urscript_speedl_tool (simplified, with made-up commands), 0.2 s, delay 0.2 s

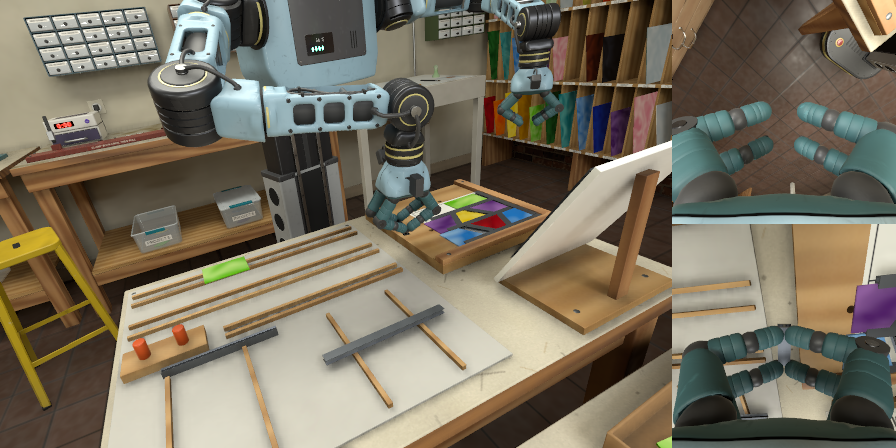R 78 309 586, -6 99 10, 95 2 32, 0, tips 19 -8 109, 19 8 109, -19 8 109, -19 -8 108. L 427 232 883, 0 100 0, -94 0 35, 20, tips 19 18 109, 19 -18 109, -19 -18 109, -19 18 109. Base. Camera 1211, -6 43 90, 99 13 0

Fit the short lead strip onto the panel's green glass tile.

right: speedl(in_tool([0.115, 0.228, 0.036, -0.01, -0.15, -0.12]), a=5)
right: rq_move(255)
right: set_thumb([0.000, 0.000, 0.000])
right: set_index([0.000, 0.000, 0.000])
right: set_middle([0.000, 0.000, 0.000])
right: set_ring([0.000, 0.000, 0.000])
left: speedl(in_tool([-0.001, -0.001, 0.000, 0.00, 0.00, 0.00]), a=5)
left: rq_move(210)
left: set_thumb([0.000, 0.000, 0.000])
left: set_index([0.000, 0.000, 0.000])
left: set_middle([0.000, 0.000, 0.000])
left: set_ring([0.000, 0.000, 0.000])
set_base([0.000, 0.000, 0.00])
